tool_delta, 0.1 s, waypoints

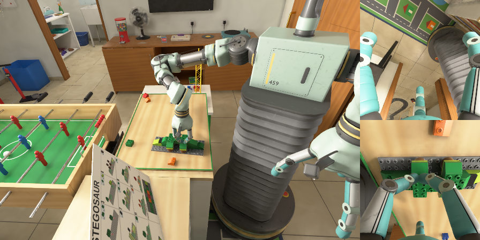R -14 627 638, 0 100 0, -76 0 65, 71, tips 0 -10 148, 7 2 147, -98 57 126. L 270 368 221, 0 100 0, -84 0 54, 142, tips 0 82 147, 71 -41 147, -71 -41 147. Base. Camera 708, -3 62 78, 100 5 0

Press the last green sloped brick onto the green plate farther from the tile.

R498501490500500500499t500503498i500502499m501499500 L499499499500500500500 B499500500
